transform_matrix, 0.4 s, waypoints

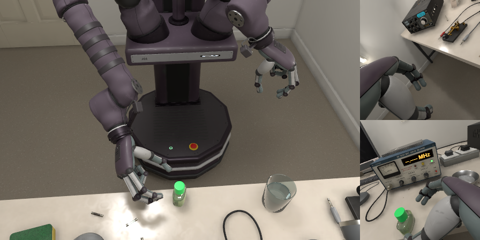R 751 -98 62, 30 74 -59, 93 -36 2, 70, tips 15 0 139, 24 84 141, 6 85 140, -9 32 70, -22 32 62. L 543 221 169, 0 0 -100, -32 -95 0, 38, tips 15 -15 140, 24 -69 141, 6 -69 141, -9 -32 70, -22 -32 62. Camera 1140 -81 716, -68 5 -74, 7 100 0
right matrix: 0.197 0.932 0.304 0.751 0.562 -0.362 0.744 -0.098 0.804 0.025 -0.595 0.062; gripper: 0.070; thumb: 0.015 0.000 0.139; index: 0.024 0.084 0.141; middle: 0.006 0.085 0.140; ring: -0.009 0.032 0.070; little: -0.022 0.032 0.062
left matrix: 0.948 -0.317 -0.001 0.543 -0.317 -0.948 0.003 0.221 -0.002 -0.002 -1.000 0.169; gripper: 0.038; thumb: 0.015 -0.015 0.140; index: 0.024 -0.069 0.141; middle: 0.006 -0.069 0.141; ring: -0.009 -0.032 0.070; little: -0.022 -0.032 0.062

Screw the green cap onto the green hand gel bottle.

right matrix: 0.191 0.936 0.295 0.734 0.564 -0.351 0.747 -0.141 0.803 0.024 -0.595 0.110; thumb: 0.014 -0.001 0.140; middle: 0.006 0.086 0.140; ring: -0.009 0.033 0.070; little: -0.022 0.032 0.061
left matrix: 0.950 -0.313 -0.003 0.543 -0.313 -0.950 0.001 0.222 -0.003 0.000 -1.000 0.170; thumb: 0.015 -0.016 0.140
